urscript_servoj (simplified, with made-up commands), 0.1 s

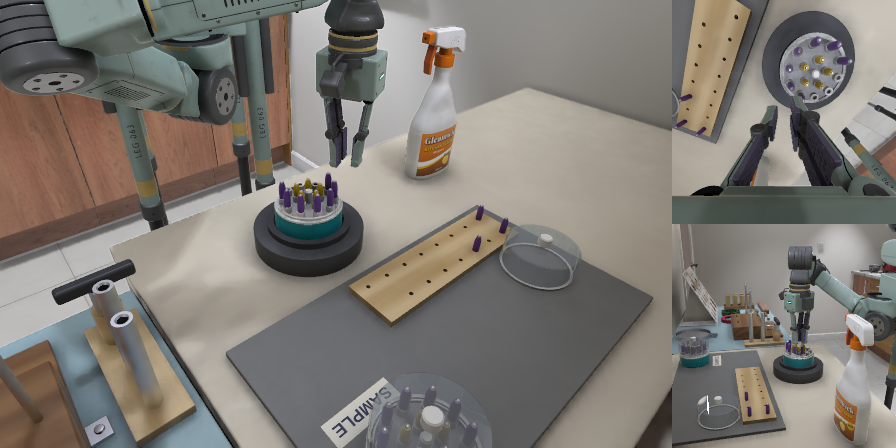R joints 41 115 -64 119 -55 98 132, 536 165 154, 0 0 -100, -71 -71 0, 16. Torso joints 617. Base. Camera 1065 -94 456, -73 34 -60, 40 92 2
servoj([0.7163, 2.0086, -1.1109, 2.0806, -0.9577, 1.7155, 2.3009])
rq_move(220)
set_torso([0.617])
set_base([0.000, 0.000, 0.0000])

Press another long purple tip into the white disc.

servoj([0.5786, 2.0145, -1.1990, 1.9508, -1.0185, 1.7162, 2.2764])
rq_move(212)
set_base([0.000, 0.000, 0.0001])
